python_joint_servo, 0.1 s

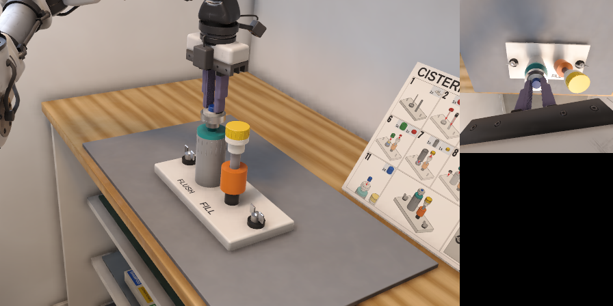R joints -62 105 74 114 69 98 109, 657 11 200, 0 0 -100, 25 -97 0, 18. Torso joints 597. Base. Camera 161 -782 595, 50 73 -47, 84 -53 7
arm.servo_j([-1.077, 1.837, 1.289, 1.994, 1.207, 1.712, 1.908])
arm.gripper.move(0.018)
torso.move(0.597)
base.move(0.000, 0.000, 0.000)

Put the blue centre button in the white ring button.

arm.servo_j([-1.083, 1.831, 1.288, 2.002, 1.213, 1.704, 1.907])
arm.gripper.move(0.014)
